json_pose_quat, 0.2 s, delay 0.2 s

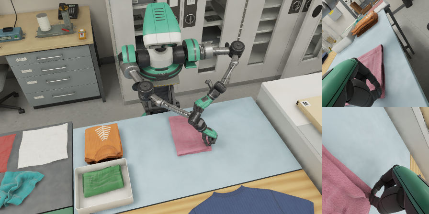R 627 186 831, 29 -7 -95, 0 100 -7, 0, tips 15 40 123, 16 55 124, 7 45 64, -10 42 57, -22 41 52. L 368 189 831, 6 -18 -98, -28 94 -19, 0, tips 15 -40 123, 16 -55 124, 7 -45 63, -10 -43 56, -22 -42 51. Base. Camera 1487 -236 2077, -69 12 -71, 17 99 -1
{"right": {"position": [0.627, 0.186, 0.831], "rotation": [0.146, -0.005, 0.989, -0.037], "gripper": 0.000, "thumb": [0.015, 0.040, 0.123], "index": [0.016, 0.055, 0.124], "middle": [0.007, 0.045, 0.064], "ring": [-0.010, 0.042, 0.057], "little": [-0.022, 0.041, 0.052]}, "left": {"position": [0.368, 0.189, 0.831], "rotation": [0.015, -0.145, 0.985, -0.093], "gripper": 0.000, "thumb": [0.015, -0.040, 0.123], "index": [0.016, -0.055, 0.124], "middle": [0.007, -0.045, 0.063], "ring": [-0.010, -0.043, 0.056], "little": [-0.022, -0.042, 0.051]}, "base": [0.000, 0.000, 0.000]}

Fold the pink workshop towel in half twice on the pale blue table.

{"right": {"position": [0.626, 0.188, 0.829], "thumb": [0.016, 0.043, 0.122], "index": [0.017, 0.053, 0.123], "middle": [0.006, 0.045, 0.064], "little": [-0.021, 0.042, 0.052]}, "left": {"position": [0.363, 0.194, 0.827], "thumb": [0.017, -0.053, 0.118], "index": [0.018, -0.043, 0.119], "middle": [0.007, -0.045, 0.062], "little": [-0.021, -0.041, 0.052]}}
